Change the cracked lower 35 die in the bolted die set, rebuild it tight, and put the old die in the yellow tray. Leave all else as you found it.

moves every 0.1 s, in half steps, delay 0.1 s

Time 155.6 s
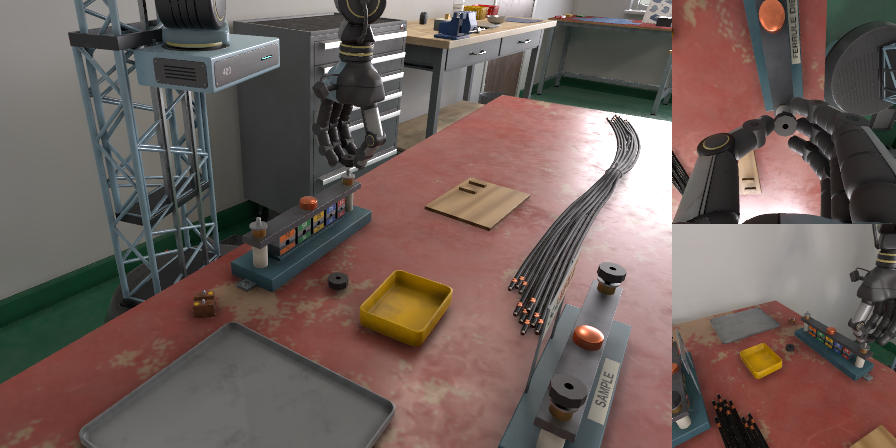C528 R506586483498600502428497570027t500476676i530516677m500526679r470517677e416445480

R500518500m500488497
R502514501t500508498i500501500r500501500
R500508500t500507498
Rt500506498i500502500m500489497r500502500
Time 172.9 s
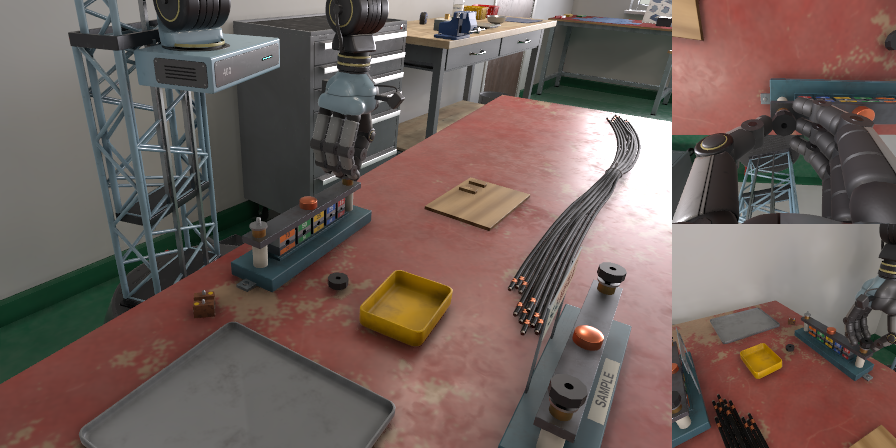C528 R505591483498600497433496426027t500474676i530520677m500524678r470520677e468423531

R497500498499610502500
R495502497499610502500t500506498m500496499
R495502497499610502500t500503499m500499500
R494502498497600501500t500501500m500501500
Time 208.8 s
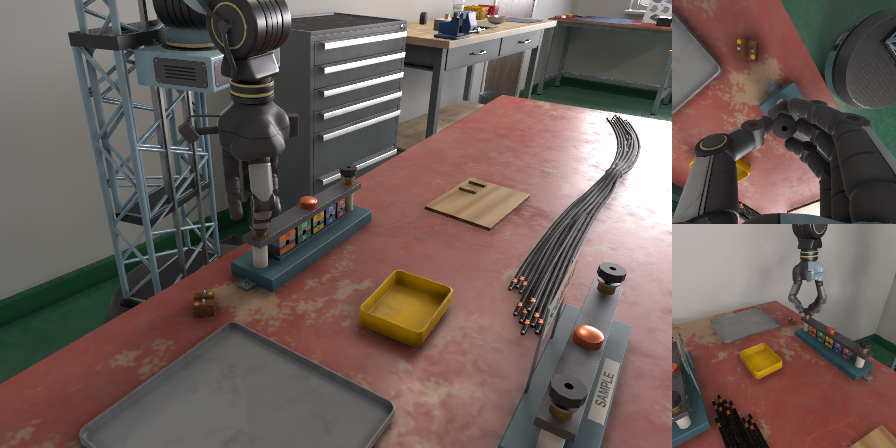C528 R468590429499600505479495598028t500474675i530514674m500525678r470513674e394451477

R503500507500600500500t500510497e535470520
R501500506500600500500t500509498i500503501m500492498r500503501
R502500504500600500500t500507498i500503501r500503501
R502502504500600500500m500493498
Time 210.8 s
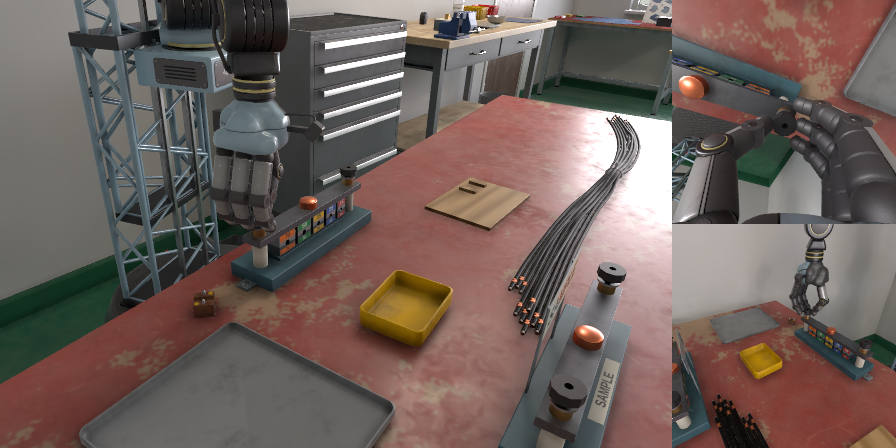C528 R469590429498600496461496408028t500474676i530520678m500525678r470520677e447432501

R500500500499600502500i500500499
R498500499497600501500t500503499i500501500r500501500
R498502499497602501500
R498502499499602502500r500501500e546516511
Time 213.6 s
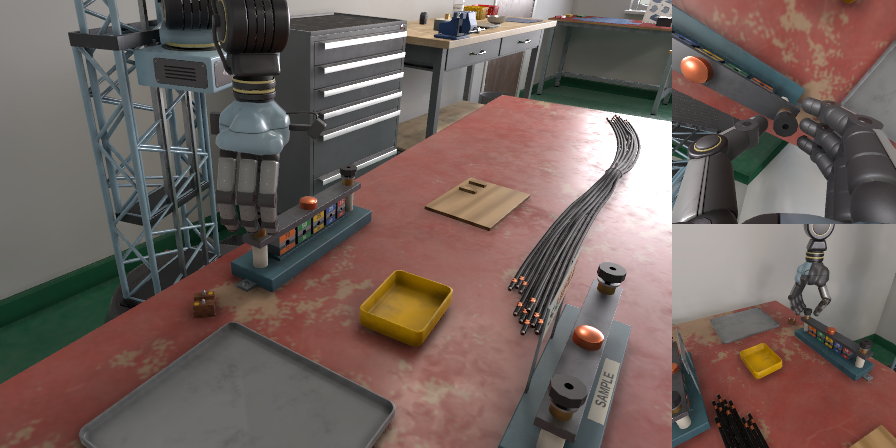C528 R469591429499600496499496400043t500466676i530532678m500532678r470531678e442432499

R500500500501402498500
R500500500501402498500
R500500500500400500500
R500500500500400500500e437514476
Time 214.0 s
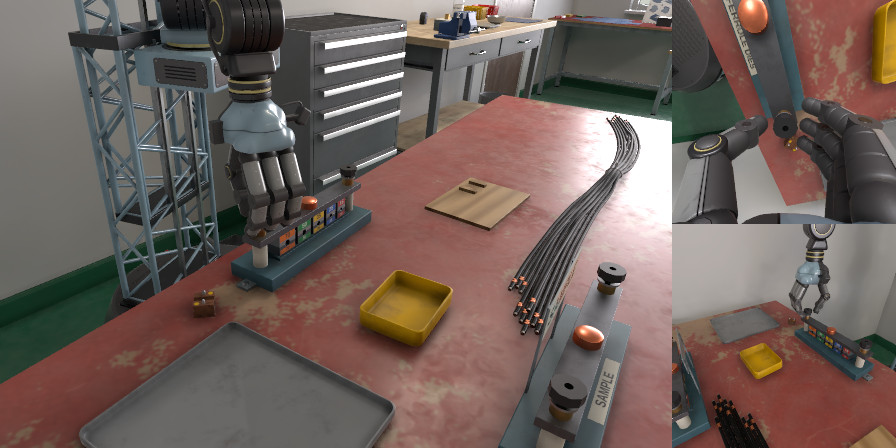C528 R469591429503600497568496427043t500466676i530531678m500532678r470531678e430432494

R500500500501400498500
R498500499501400498500
R500500500502400501500
R502500501502400501500
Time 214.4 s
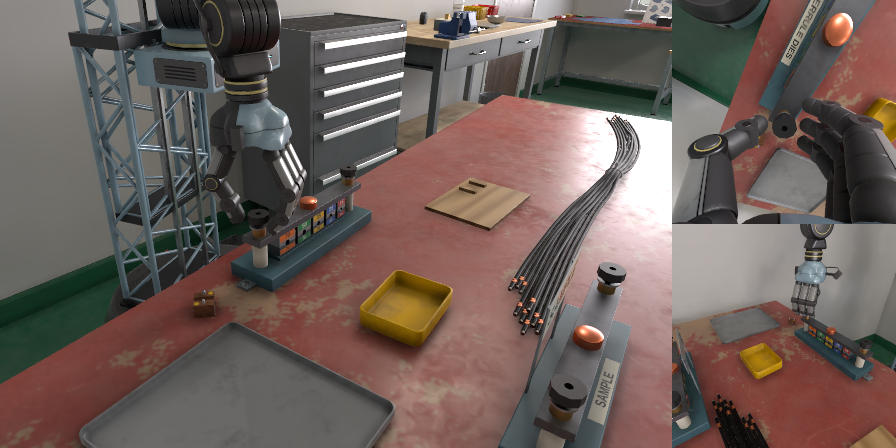C528 R469591429504600500600496495043t500466676i530532678m500532678r470531678e416436489

R500500500501400498500
R500500500501402498500
R500500500500402500500e453530477
R500502500500404500500i500499500m500499500r500499500
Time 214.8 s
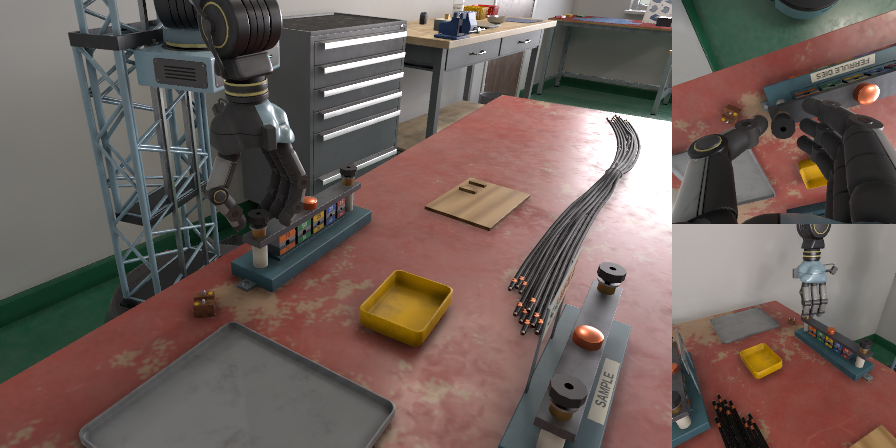C528 R469590430503600503576496565043t500466676i530532678m500532678r470531678e406441484

R500502500500404500500t500504500i500496500m500495500r500496500
R502500501500404500500t500505500i500494500m500494500r500495500
R502500501500404500500t500505500m500494500r500495500e463532480
R500500500500406500500t500505500i500494500m500494500r500495500
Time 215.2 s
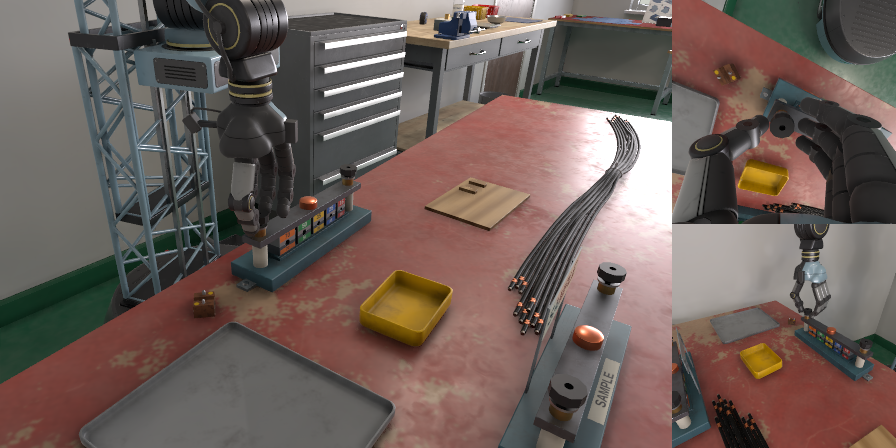C528 R469591430500600504512496599037t500468676i530529678m500529678r470528678e398448479

R500500500500408500500t500502500i500499500m500499500r500499500
R502500501500436500500t500509497i500496498m500496498r500496498
Rt500517494i500493497m500493497r500493497
R502500501500496500500t500519493i500492497m500492497r500492497
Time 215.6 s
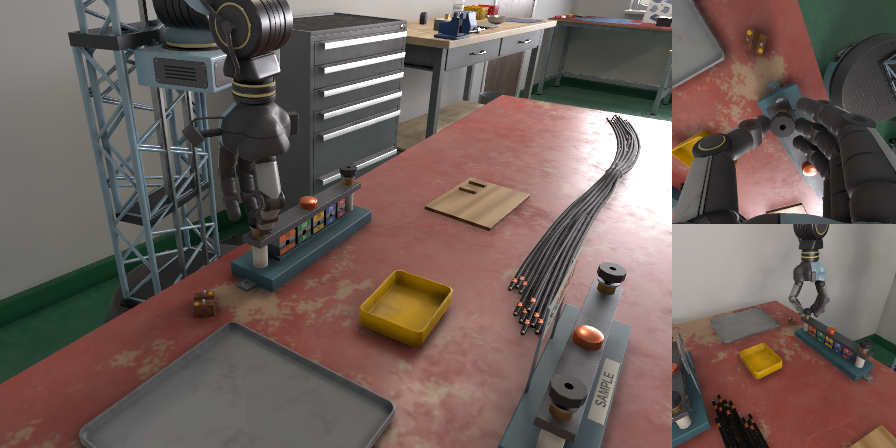C528 R469591429498600504451496587030t500471676i530524678m500524678r470525678e391453476

Rt500519493i500492498m500490497r500492498
R499498504500504500500t500517494
R499498504500536500500t500516495m500489497r500497500
R499498504500574500500t500514496i500500501m500490498r500500501e517480511
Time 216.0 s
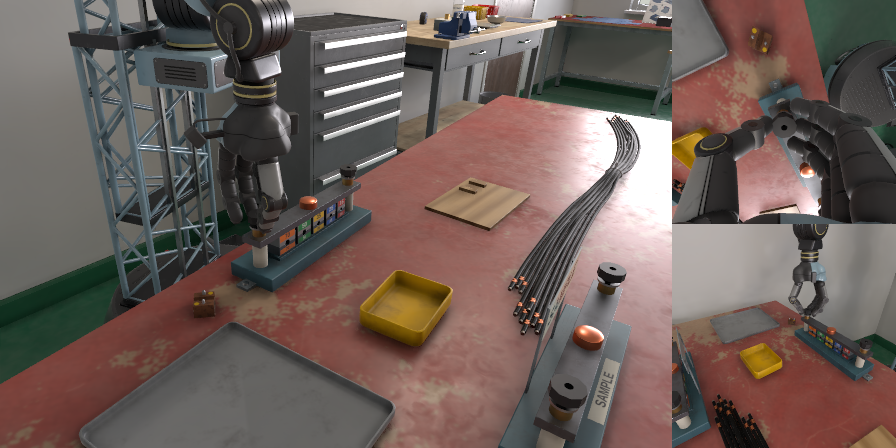C528 R469591429497600504450496586026t500474675i530515675m500524677r470516675e391454476

R499498504501594498500t500512496i500501501r500501501
R499498504501598498500t500510497i500503501m500492498r500502501
R499498504500598500500t500507498i500503501m500494499r500503501
R499498504500600500500t500505498i500504501m500495499r500504501
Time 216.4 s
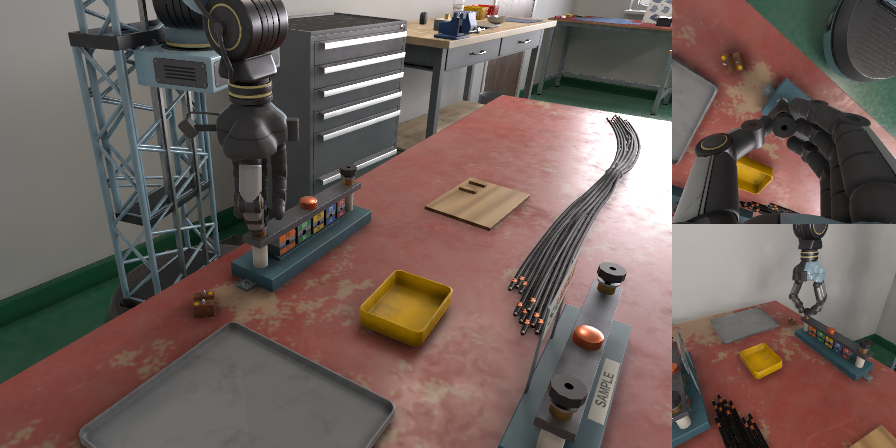C528 R469591429501600505509495599027t500474675i530516676m500524678r470516676e396449478

R499500504500600500500t500504499i500504501m500496499r500504501
R499500504500600500500t500504499m500495499
R501500503500600500500t500505499e543472521
R501500503500600500500t500507498i500499500
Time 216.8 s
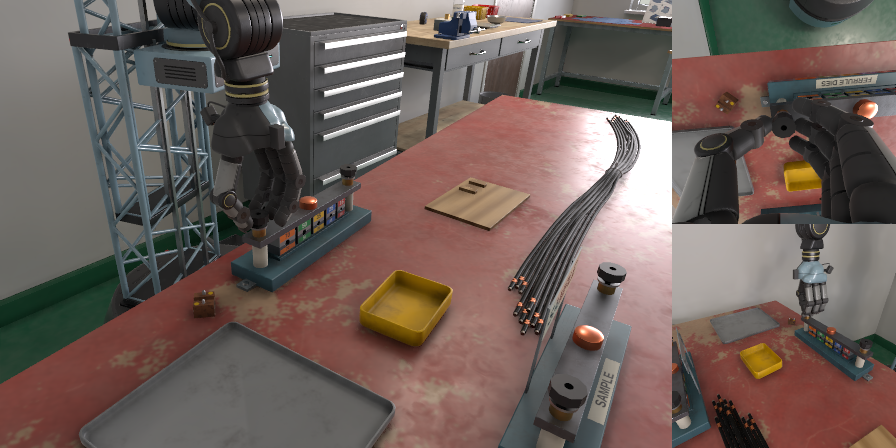C528 R469591429503600503574495568028t500473676i530520677m500524678r470520677e405442483

R501500503502602501500i500499500m500495499
R501500503502604501500t500508498m500493498r500499500
R501500503499604502500t500507498i500499500
R501500503499604502500m500494498
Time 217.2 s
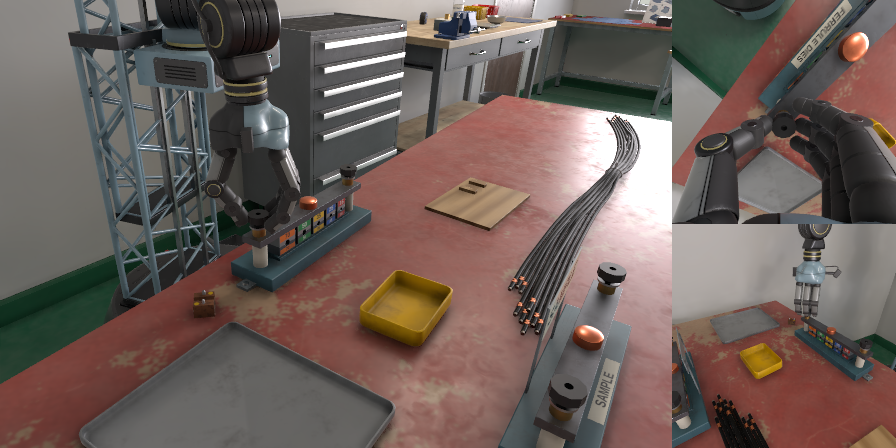C528 R469591429504600501600496499027t500474676i530519677m500524678r470520677e416437488

R501500503500604500500t500505498e553484525
R499500502500604500500t500504499i500501501m500495499r500501501
R499500502499604502500
R500500500499602502500t500503499r500501500
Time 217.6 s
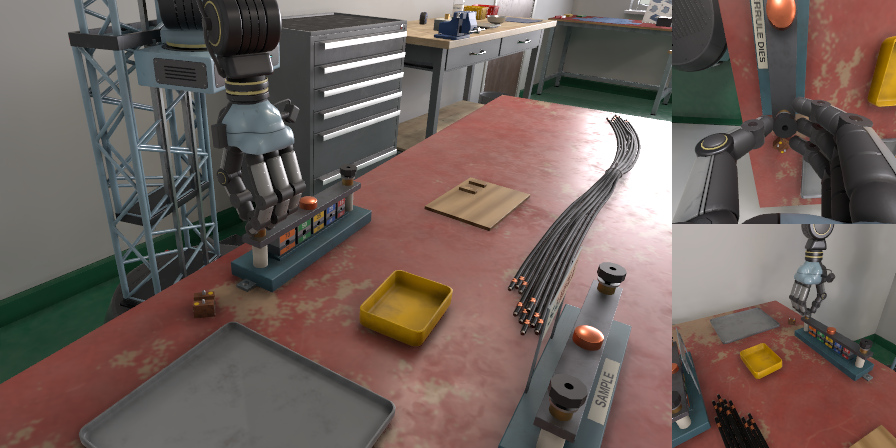C528 R469591429503600498571496430028t500475675i530519677m500526678r470519677e428433493

R500500500499602502500
R500500500499602502500t500502500e556496520
R500500500499602502500i500501500r500501500
R497500501499600502500
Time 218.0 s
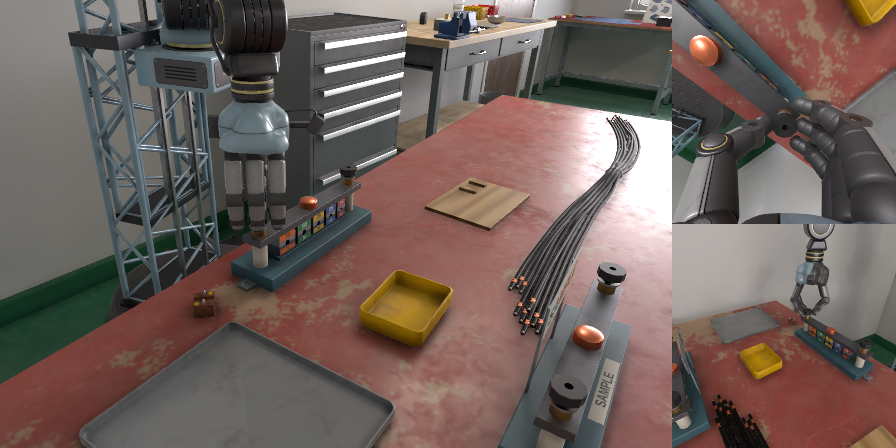C528 R469591429500600496502496400028t500474675i530520678m500526678r470520677e441432498

R497500501499600502500t500502499m500495499
R496500502499602502500
R496500502499602502500t500502499
R497500501499600502500t500503499m500494498e546512513
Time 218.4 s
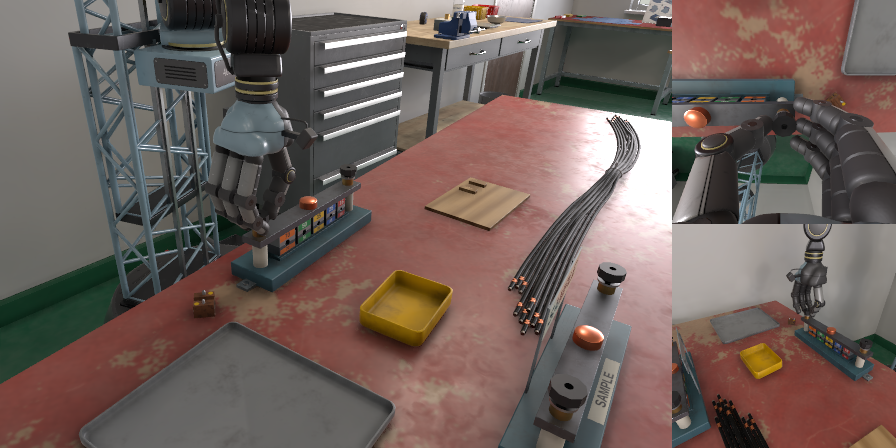C528 R469591429497600497432496427029t500473676i530521678m500525678r470521677e453433502

R497500501500600500500t500506498i500499499m500493498r500499500
R497500501500602500500t500507498i500498499
R498500499499604502500t500510497i500497499r500498499
R498500499498606503500t500511497
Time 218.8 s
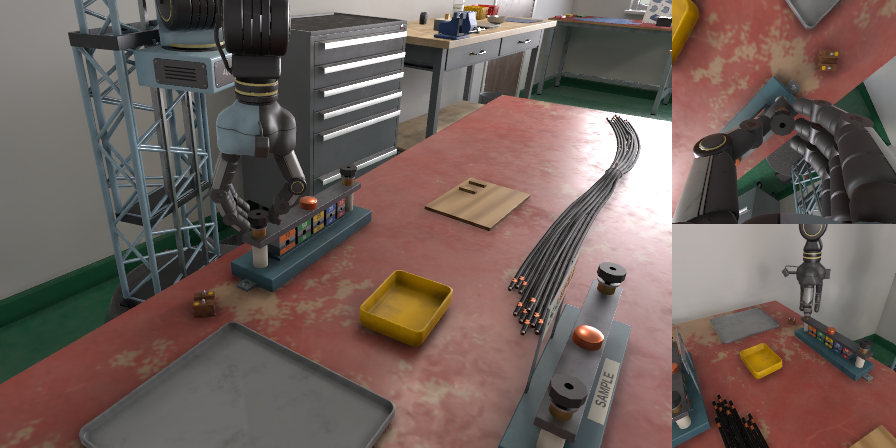C528 R469591429496600501400496495029t500471676i530520677m500523678r470520677e463435505

R497500501499606502500r500498500
R496500499499604502500m500494498
R493500500499602502500t500509497e539520509
R493500500499602502500t500505499m500497499
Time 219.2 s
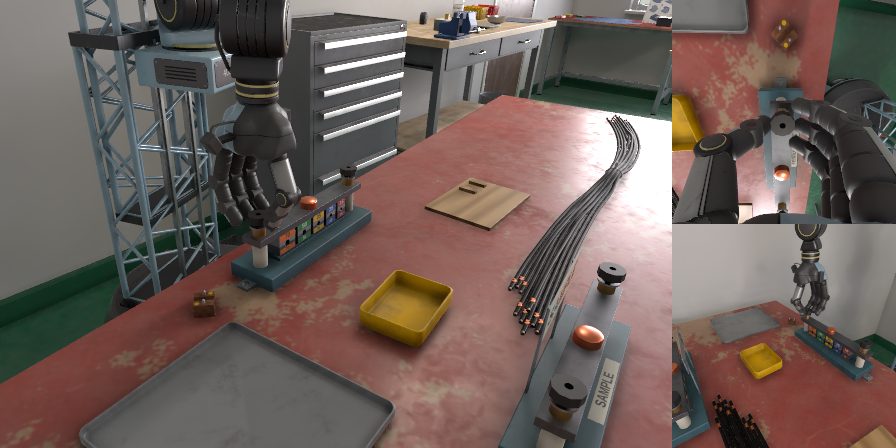C528 R470591429497600503427496568028t500472676i530518677m500523678r470519677e474440509

R492500502499602502500t500501500m500501500r500501499
R496500502500562500500t500499500i500501500
R498502503502480501500i500502500m500502500r500502500
R497502501502420501500m500502500r500503500
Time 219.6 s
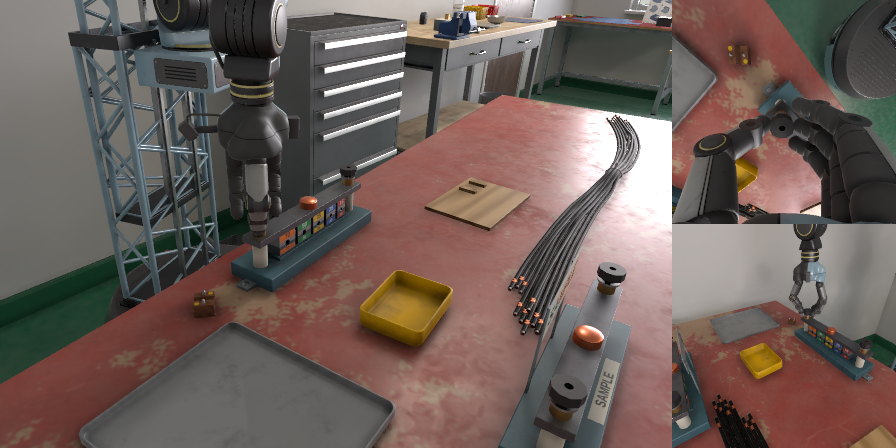C528 R469591429500600504484496599030t500470676i530518677m500523678r470519676e481443511

R500502500501398498500t500499499i500503500m500503500r500503500
R502500501501396498500t500496499i500506500m500506500r500507500e452476485
R501498503500396500500t500494499i500510501m500506500r500509501
R502500501500396500500i500509501r500508501
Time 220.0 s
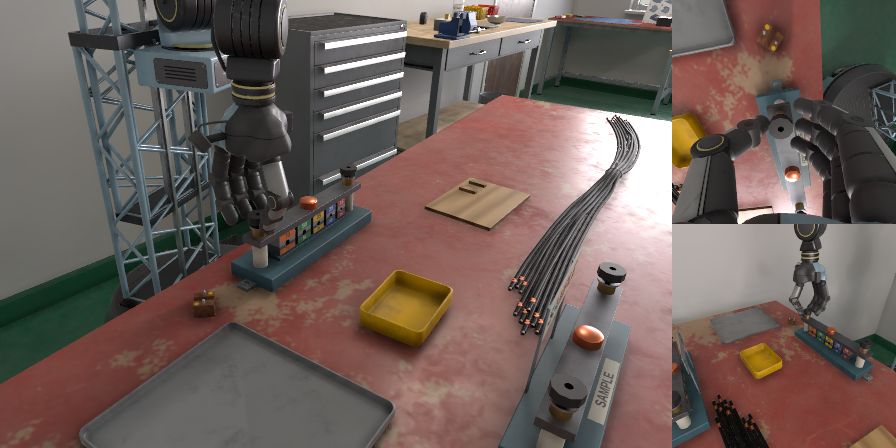C528 R469591429497600503426495567036t500467676i530521677m500527678r470522676e473440508

R502500501501396498500i500507501r500506501
R500500500503398499500t500501500r500503501
R500498500500398500500t500503500m500501500r500502501
R502498501500398500500
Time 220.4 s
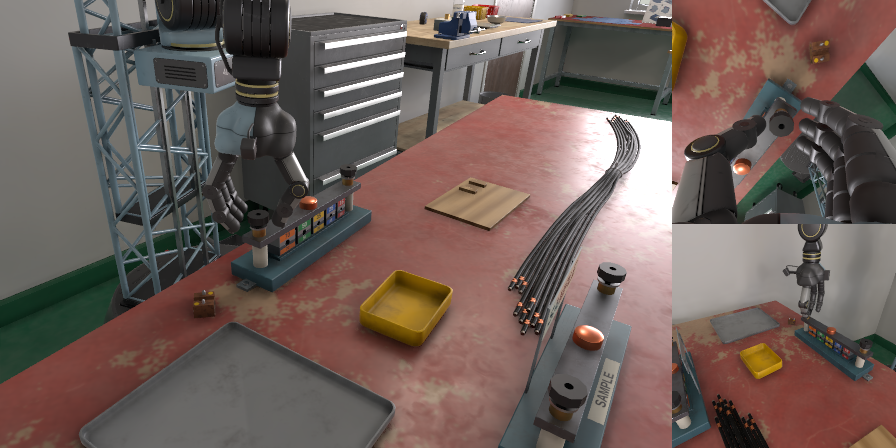C528 R469591429495600500400495495045t500463675i530530678m500531678r470530677e464436505

R500500500501398498500e443486482
R501500498501398498500
R500500500501400498500
R502500501501400498500
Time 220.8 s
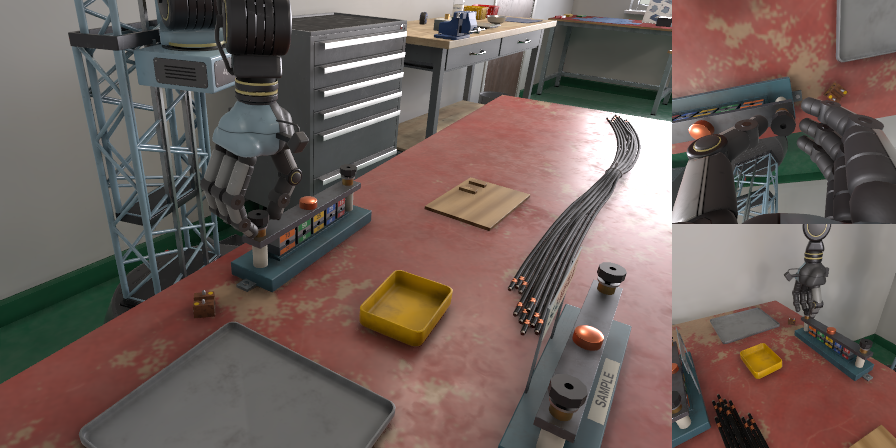C528 R469591429497600497433495426042t500466675i530531678m500532678r470531678e453433502

R500500500501398498500
R500498500500398500500e437498480
R500498500500398500500
R500500500501400498500
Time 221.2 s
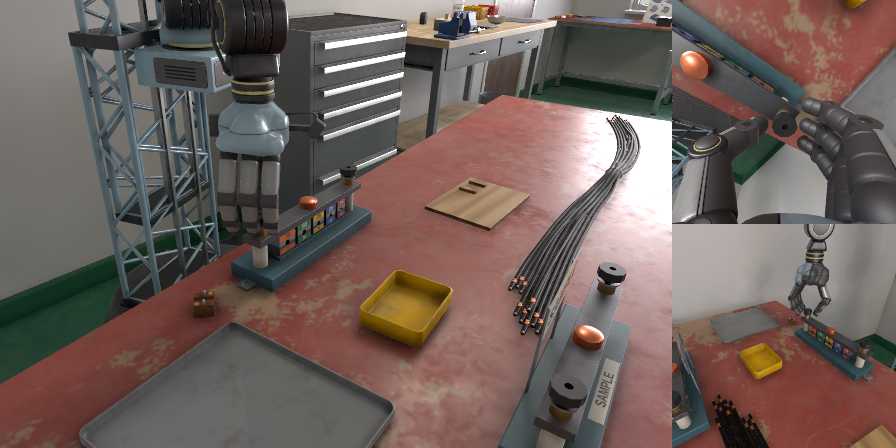C528 R469591429500600496504496400042t500466675i530531678m500532678r470532678e441432498

R500500500503402499500
R500500500502404501500
R500500500501404498500
R500500500501404498500
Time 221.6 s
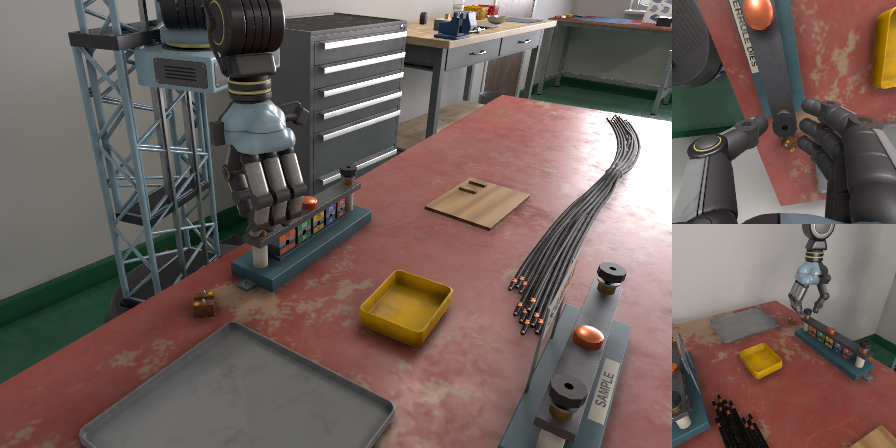C528 R469591429502600497571496430042t500466675i530531678m500532678r470532678e429433494

R498500499501404498500
R502500501500402500500
R499500502500402500500e443524474
R500500500501404498500
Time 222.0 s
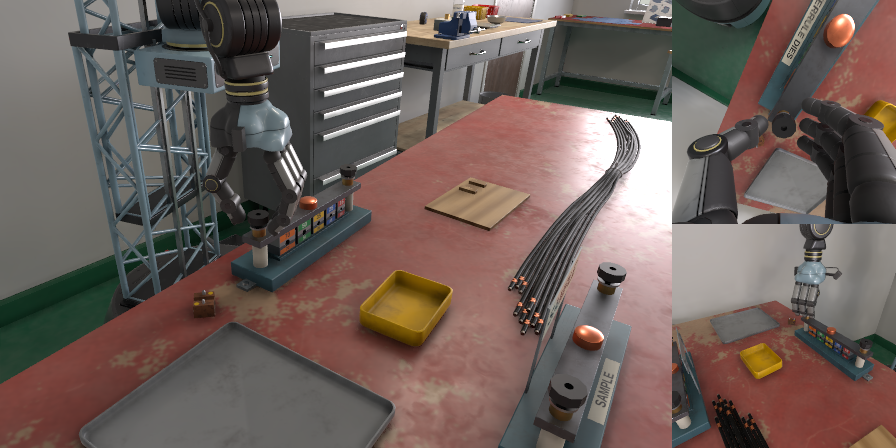C528 R469591429504600500600496497042t500466675i530531678m500532678r470532678e417436489

R500500500501404498500
R500502500500404500500
R500500500500404500500
R500500500500402500500
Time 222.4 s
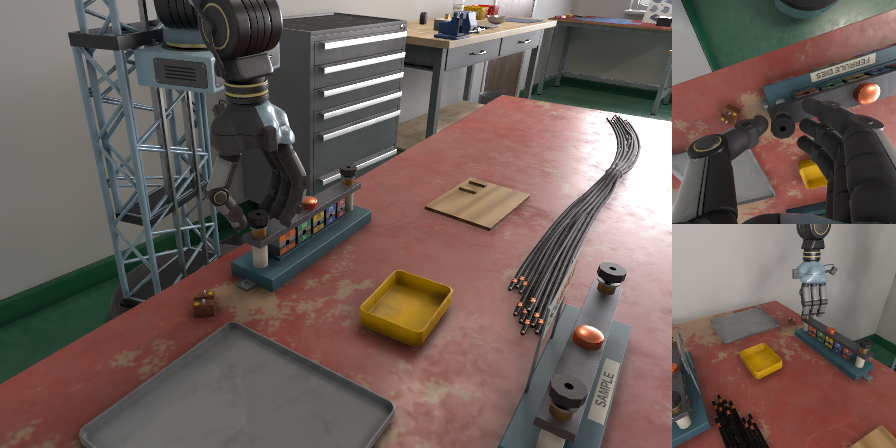C528 R469591429503600503576496565042t500466675i530531678m500532678r470532678e406442483

R500500500500402500500t500501500i500499500m500499500r500498500e458534477
R502500501500404500500t500504500i500496500m500495500r500495500
R500500500500404500500r500495500
R502500501500404500500t500504500i500496500m500495500r500495500
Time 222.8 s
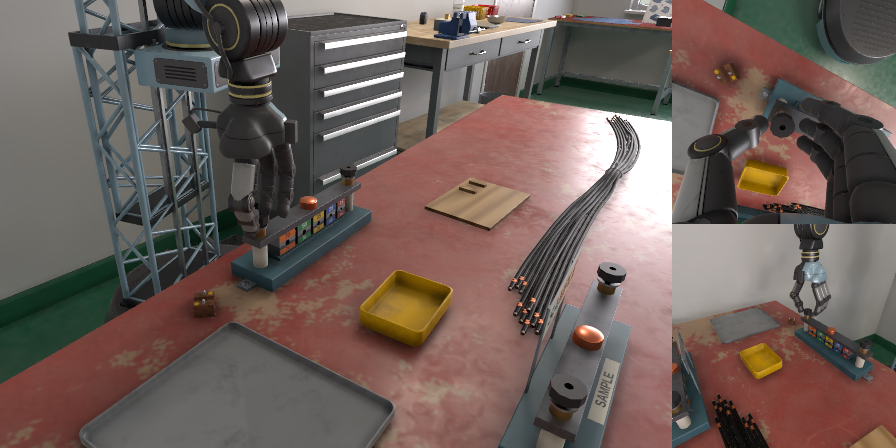C528 R469591429500600504512496599040t500467675i530530678m500531678r470530678e397448479

R500500500500406500500t500500501i500496500m500495500r500495500e467534481
R500502500500422500500t500499500i500496500m500496500
R500500500500458500500t500506498r500497499
R502500501t500517495i500493498m500493498r500492498
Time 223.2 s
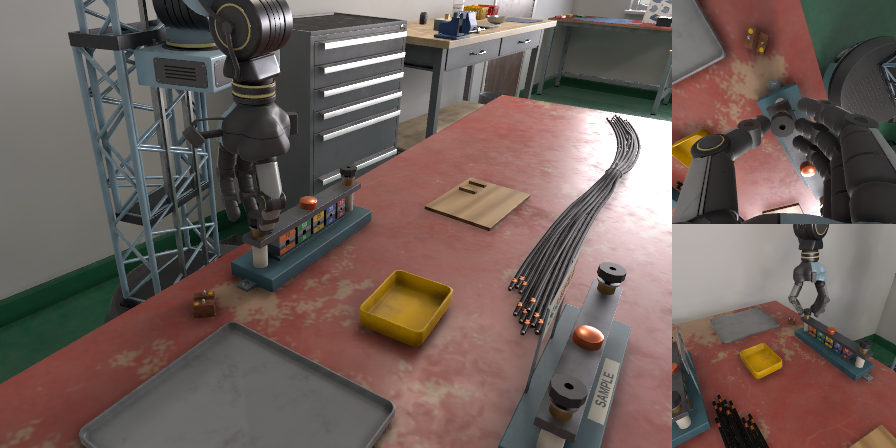C528 R469591429498600504447495584032t500469676i530525678m500525678r470524678e390455475

Rt500526491i500489496m500488496r500488496
Rt500523492m500489496
R498498503500516500500t500519493i500494498m500488496r500494498
R497498505500552500500t500515495i500499500m500489497r500499500
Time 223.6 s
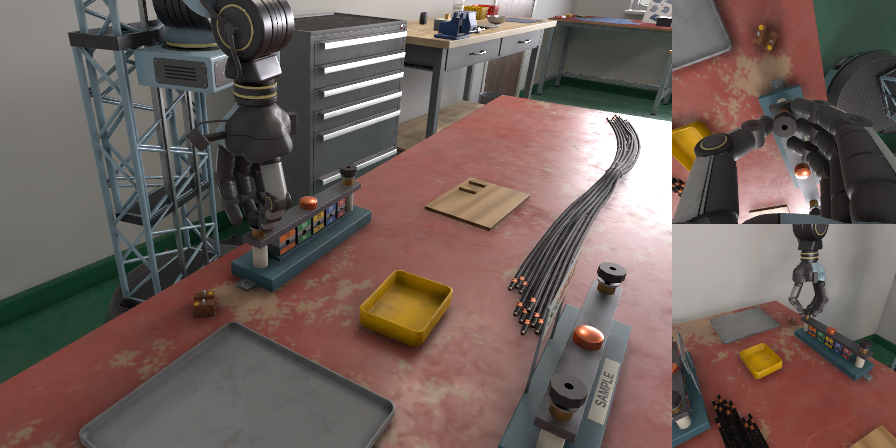C528 R469591429497600504442496581026t500475675i530516675m500525678r470514675e390455475

R498498506500582500500t500511497i500502502m500491498r500503502
R498498506500596500500t500508498i500504502m500492498r500504502e528472516
R499498504500600500500t500506498i500505502m500494499r500505502
R499500504501600498500t500505499i500505501m500496499r500505501
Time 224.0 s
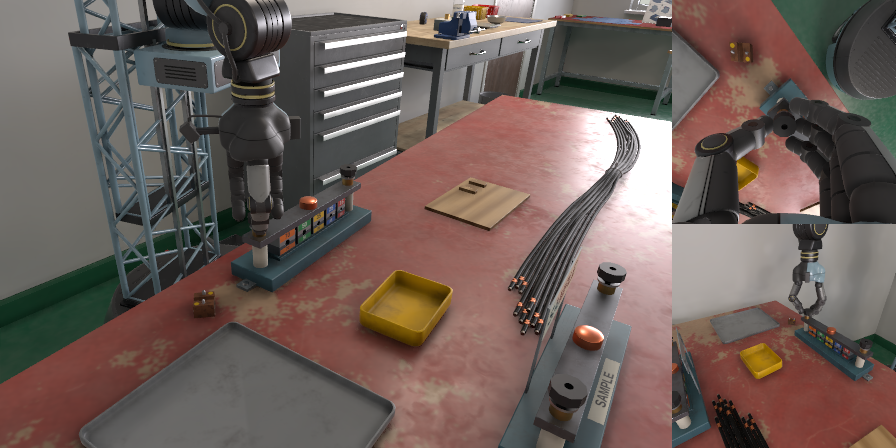C528 R469591429499600504490496599027t500474675i530516676m500524678r470514676e395451477

R499500504500600500500t500503499i500504501r500504501
R499500504502600501500t500503499i500503501r500503501
R499500504502600501500
R499500504500600500500t500506498i500500501m500495499r500500499
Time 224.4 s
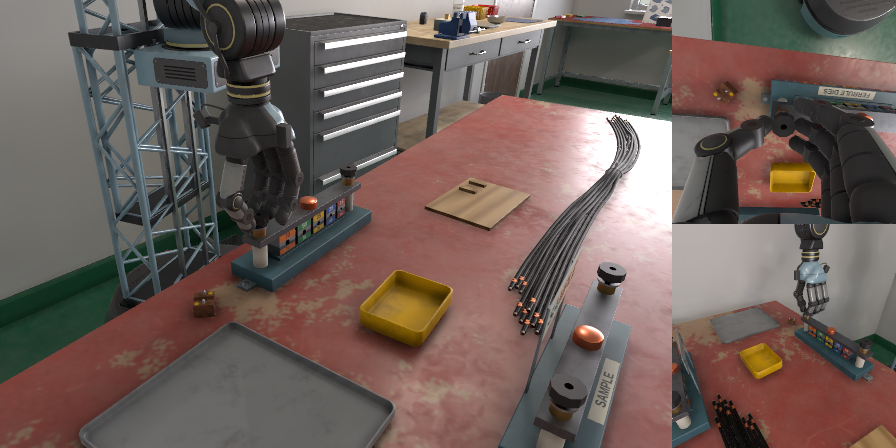C528 R469591429502600504560496580028t500473676i530521677m500524678r470519677e403444482

R499500504500600500500t500507498i500499500r500499500e541474522
R501500503500600500500t500508498
R499500502500600500500i500498499r500499500
R501500503500600500500m500494498
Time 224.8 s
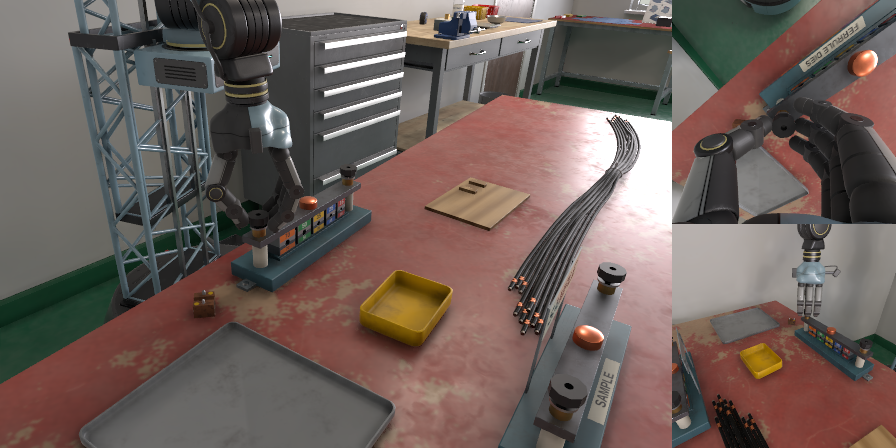C528 R469591429504600501598496518027t500473675i530521677m500524678r470519677e412438486

R501500503500600500500t500506499m500495499
R501500503500600500500t500504499i500501500m500496499
R501500503499600502500r500501500
R502500501499600502500t500502500i500502501e557488523
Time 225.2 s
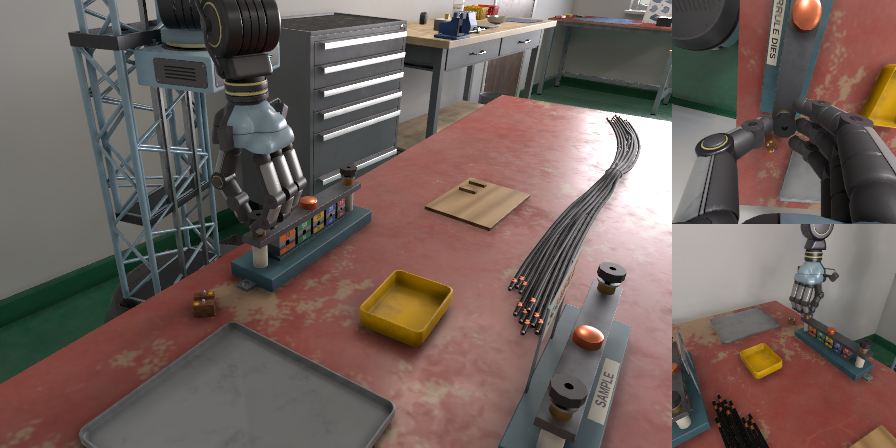C528 R469591429504600498585496447027t500474676i530519677m500525679r470518677e424434492

R502500501499600502500m500496499r500502501
R500500500500600500500
R500500500500600500500t500502499
R498500499499602502500t500501499i500501500m500496499
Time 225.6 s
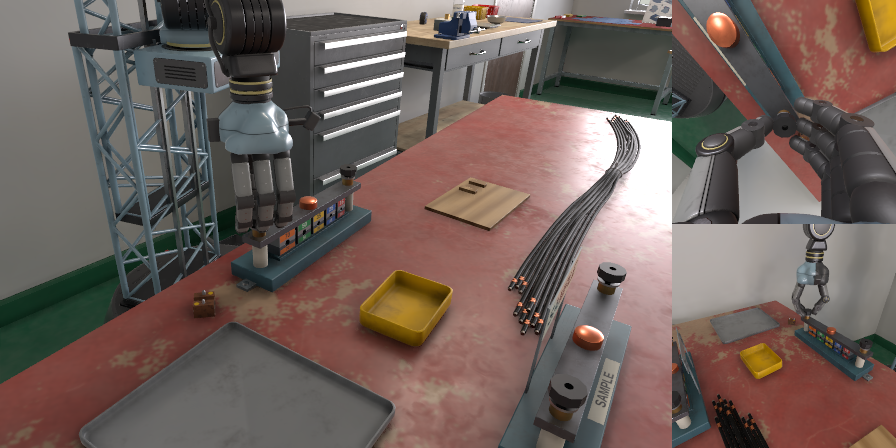C528 R469591429501600496526496404028t500474676i530521678m500525679r470520678e436432496

R497500501499602502500t500501500m500498500
R500500500499602502500t500501500i500499500m500499500
R500500500499576502500t500500501i500501500m500501500
R500500500499498502500t500499500r500501500e496500499
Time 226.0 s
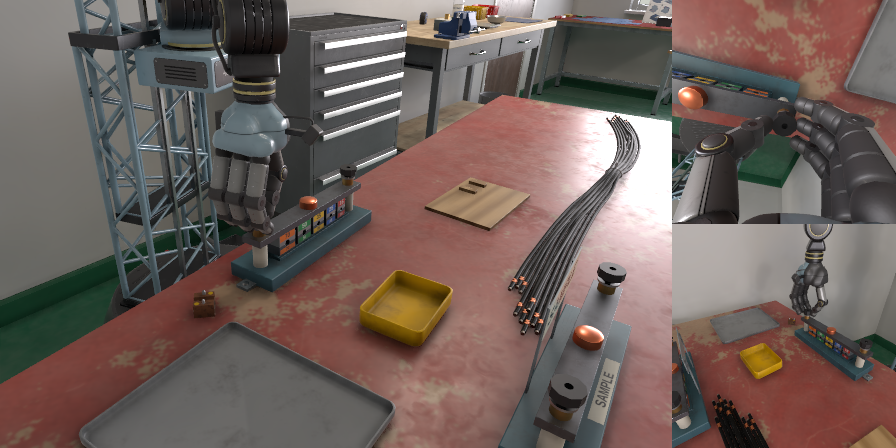C528 R469591429498600497451496413029t500473676i530522678m500526679r470520678e449432501

R498500499500428500500i500502500m500501500r500502500
R497500501501402498500t500499500i500502500m500501500
R502500501500400500500t500496500i500504500m500504500r500505500
R503500499500400500500t500493499i500508500m500506499r500509500
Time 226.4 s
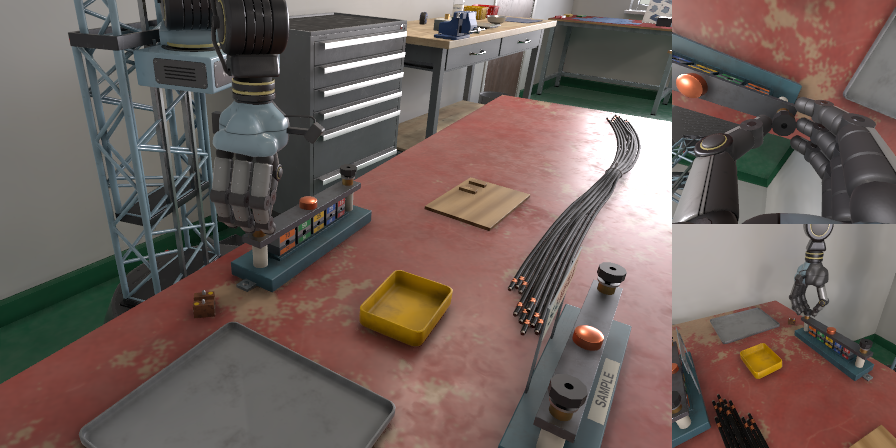C528 R469591429499600496482496402032t500472676i530523678m500527679r470522678e444432499

R500498500501400498500t500494499m500505499r500509500
R498500499501402498500m500502499
R500500500501402498500t500499500
R502500501501402498500
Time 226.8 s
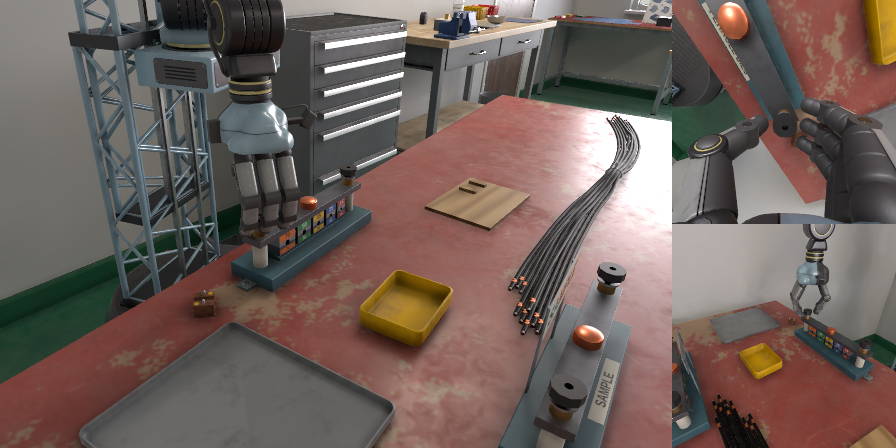C528 R469591429502600496554496416043t500466676i530530678m500532678r470530678e432432495

R500500500500402500500e438514474
R500500500500402500500
R501500498501402498500
R500500500501402498500
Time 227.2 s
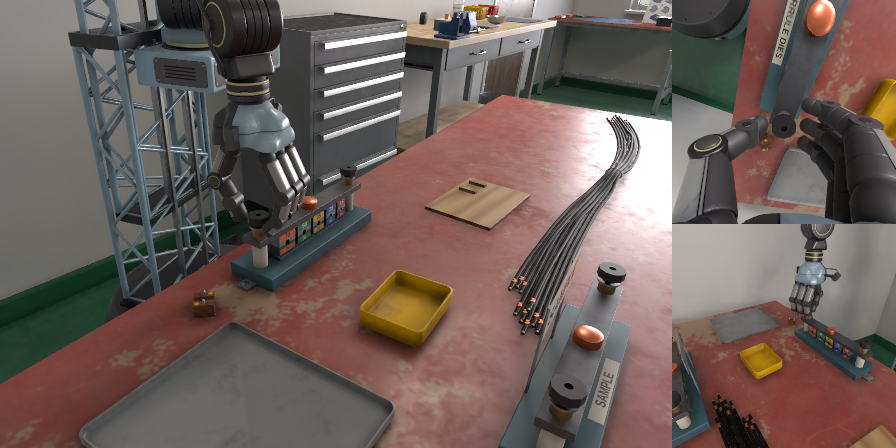C528 R469591429504600499597496476043t500466676i530531678m500532678r470531678e419435490

R500500500500402500500t500503500i500497500m500497500r500497500
R499500502500402500500t500505500i500496500m500496500r500495500
R500500500500402500500i500496500m500496500
R498500499500402500500t500505500i500496500m500496500r500495500e452532475
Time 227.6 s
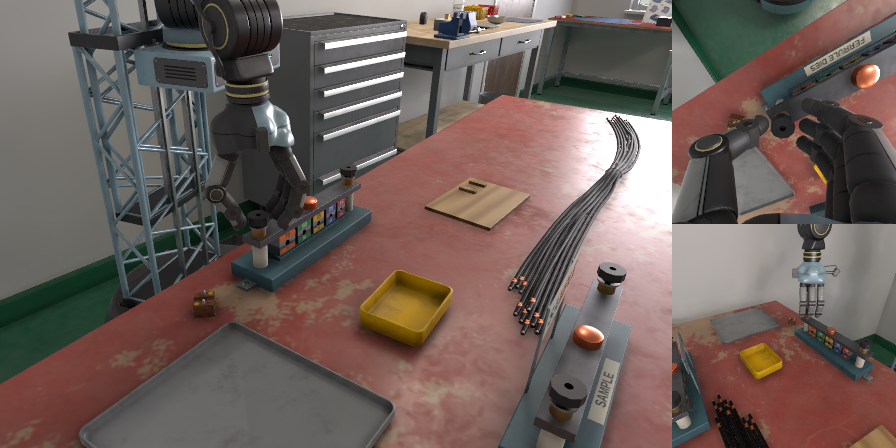C528 R469591429504600502587496549039t500468676i530529678m500530678r470529678e408440485

R500500500500408500500t500501500i500496500m500496500r500496500
R502500501500440500500t500499500i500496500m500496500
R502500501500478500500t500502500i500501500m500500501r500499500
Rt500510497i500497499m500497499r500496499
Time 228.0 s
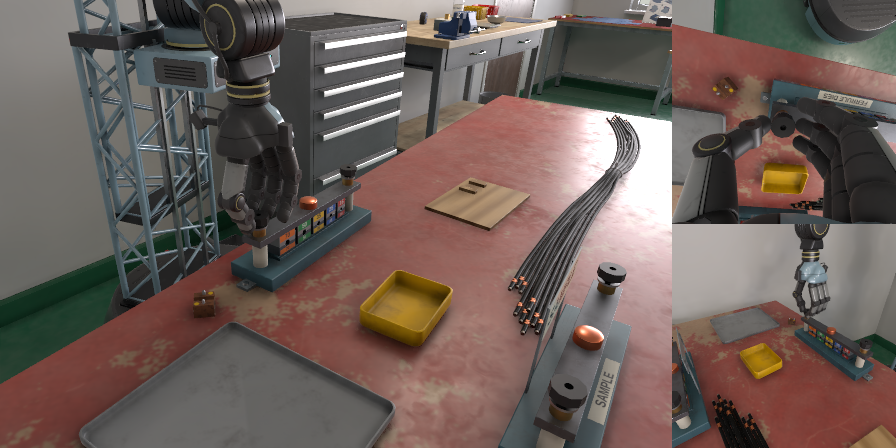C528 R469591429502600504542496591032t500471676i530525678m500526678r470524678e400446480

Rt500519494i500493498m500493498r500492498
Rt500523492i500489497m500490497r500490497
R502500504500530500500t500525490i500489497m500488496r500490497
R502500504500570500500t500529486i500490496m500484494r500490496
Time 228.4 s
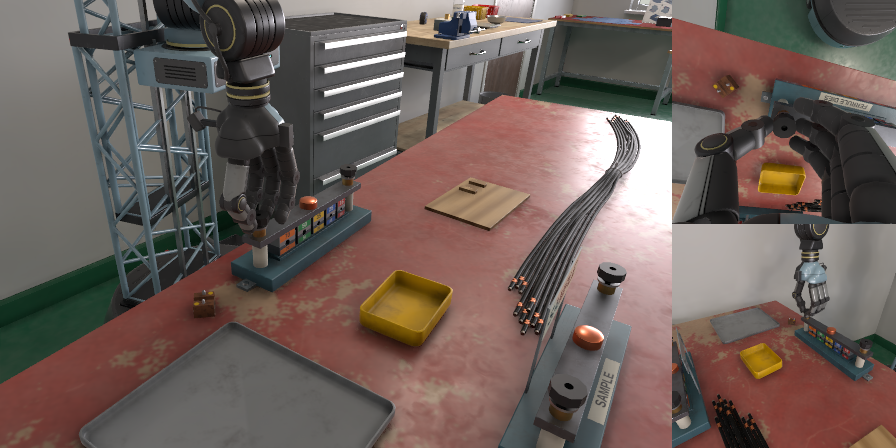C528 R469591429502600504541496591026t500475675i530519676m500525678r470518676e400446480

R503498507500594500500t500527487m500483494
R505498508500600500500t500529487i500493498m500478493r500493498e541472522
R506498506500600500500t500528487e543474521
R507498504500600500500i500497500
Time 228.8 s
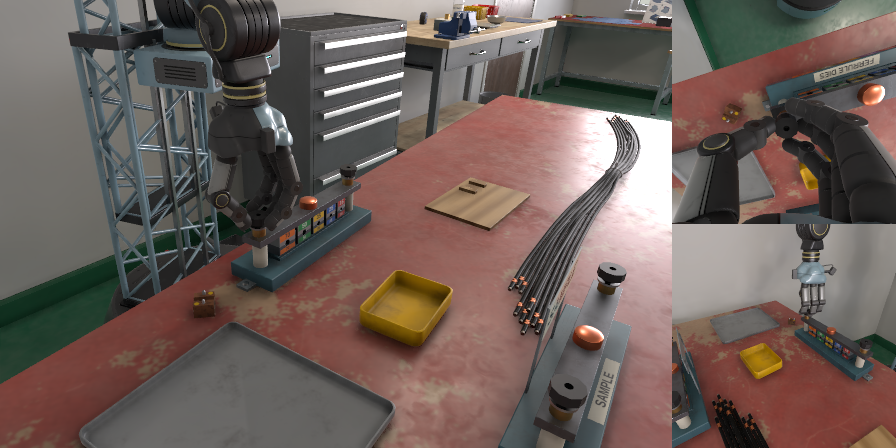C528 R468591429503600502586496551025t500478674i530509672m500526678r470508673e407441484

R507498504500600500500
R508498503500602500500
R509498501499602502500t500526488
R507498500499600502500
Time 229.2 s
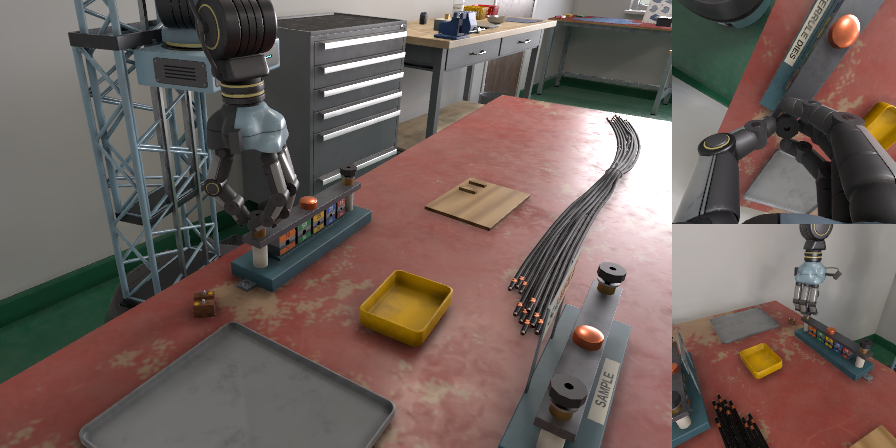C528 R468591429505600500598495479025t500479674i530506672m500527678r470505672e417436489

R507498500499600502500
R507498497499602502500
R505498496499602502500t500525489i500501501r500501501e560492522
R503498495499602502500
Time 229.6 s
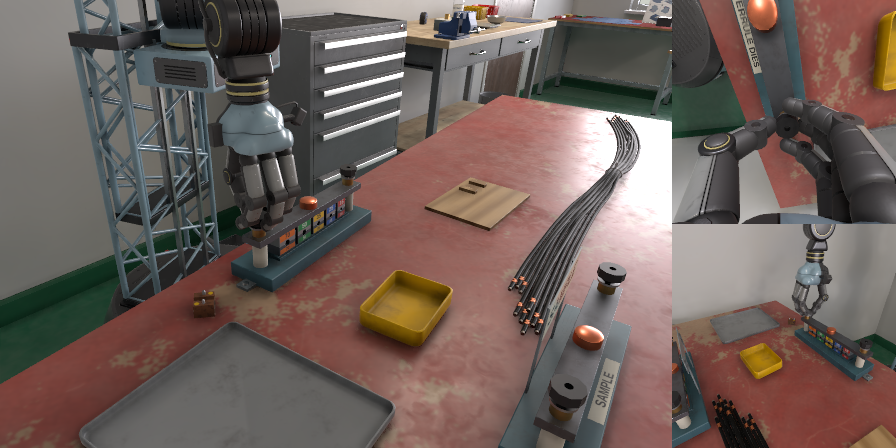C528 R469591430503600497558496419025t500479674i530506672m500527678r470505672e431432494

R502498494499602502500
R502498494499604502500
R499498494499606502500t500523490r500501500
R496498495499606502500i500501500m500477493
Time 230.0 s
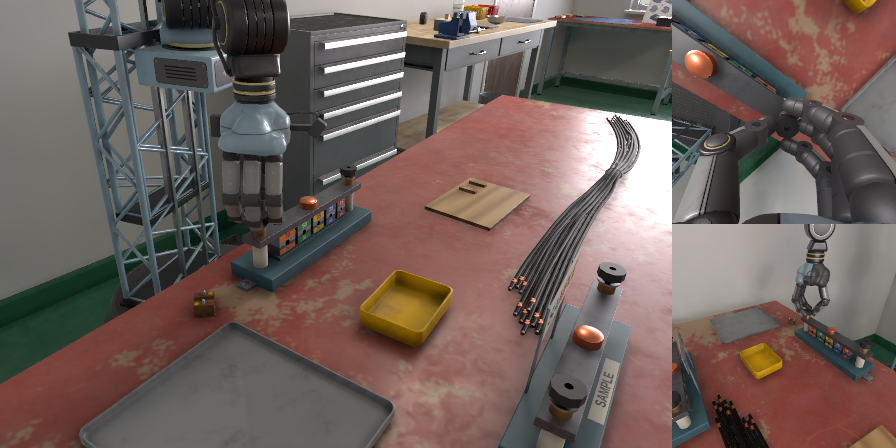C528 R469591430500600496488496401025t500479674i530507673m500527678r470506673e443432499

R496498495499608502500t500522490e551508517
R494498494499610502500r500501500
R498496489497608501500m500477492
R496496488497608501500t500523489i500503501m500482494
